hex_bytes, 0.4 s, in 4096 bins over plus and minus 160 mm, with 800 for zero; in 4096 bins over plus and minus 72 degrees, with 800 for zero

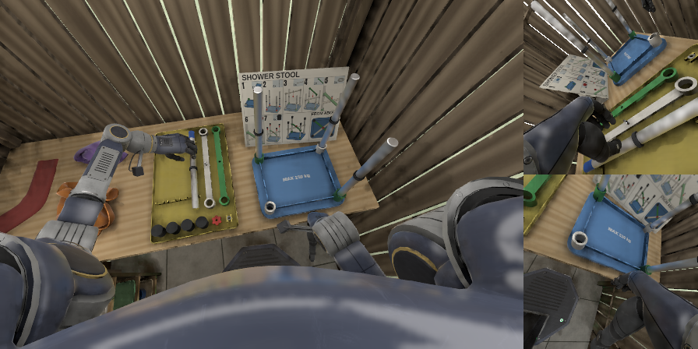R 154 639 91, 3 92 -40, 16 39 91, 96, tips 15 -12 123, 21 106 124, 4 106 125, -13 107 122, -28 104 102. L -286 663 396, 11 98 17, -95 16 -27, 28, tips 15 -25 124, 21 -68 126, 4 -68 125, -12 -69 121, -28 -71 109. Base. Head -6 64. Camera 1566, 0 90 44, 100 0 0

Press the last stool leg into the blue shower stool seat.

8008008008008008000008008008008008008008008008008008008008008008007C58339317CF73987CB5C800800800800800800800800800800800800800800800800800800800800
